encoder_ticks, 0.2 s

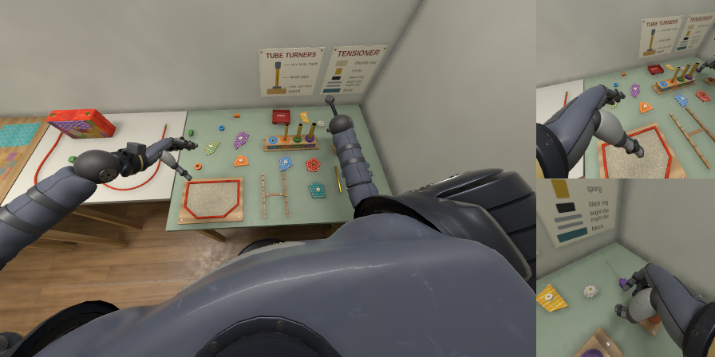R joints 5 19 10 91 -15 -68 87, 531 -485 867, 44 3 -90, 10 -99 1, 17, tips 15 24 124, 15 70 126, 6 43 74, -9 40 66, -21 39 60. L joints 47 59 -66 117 65 -38 49, 470 111 1012, -17 -54 -83, -96 30 0, 96, tips 15 12 123, 21 -106 124, 4 -106 125, -13 -107 122, -28 -104 102. Torso joints 809. Base. Camera 108 -20 1499, 41 -15 -90, -33 -94 0
2109,2260,2163,3087,1879,1271,3040,17,15,24,124,15,70,126,6,43,74,-9,40,66,-21,39,60,2584,2720,1295,3381,2788,1611,2605,96,15,12,123,21,-106,124,4,-106,125,-13,-107,122,-28,-104,102,809,0,0,2048

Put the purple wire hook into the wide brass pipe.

2155,2233,2172,3032,1802,1235,3115,17,15,25,124,15,70,125,6,44,74,-9,40,66,-21,39,59,2584,2719,1295,3380,2788,1610,2604,96,15,12,123,21,-106,124,4,-106,125,-13,-107,122,-28,-104,102,810,0,0,2048
